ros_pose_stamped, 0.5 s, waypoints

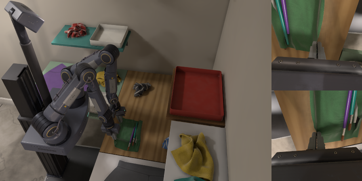R 359 -6 790, 17 -1 -99, 98 -6 17, 2. L 367 139 790, 17 0 -98, -98 6 -17, 2. Base. Camera 681 -927 2154, -13 70 -70, 99 16 -2
right_pose: {position: {x: 0.3589, y: -0.0056, z: 0.7897}, orientation: {x: 0.724, y: 0.684, z: 0.060, w: 0.063}}
right_gripper: {position: 0.0018}
left_pose: {position: {x: 0.3675, y: 0.1391, z: 0.7897}, orientation: {x: -0.684, y: 0.725, z: -0.062, w: 0.062}}
left_gripper: {position: 0.0016}
base: {forward: 0.0000, left: 0.0000, turn_left: 0.000}

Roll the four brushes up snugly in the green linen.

right_pose: {position: {x: 0.3477, y: -0.0045, z: 0.7688}, orientation: {x: 0.724, y: 0.684, z: 0.060, w: 0.062}}
right_gripper: {position: 0.0040}
left_pose: {position: {x: 0.3554, y: 0.1394, z: 0.7693}, orientation: {x: -0.683, y: 0.725, z: -0.062, w: 0.062}}
left_gripper: {position: 0.0037}
base: {forward: -0.0001, left: 0.0000, turn_left: 0.000}
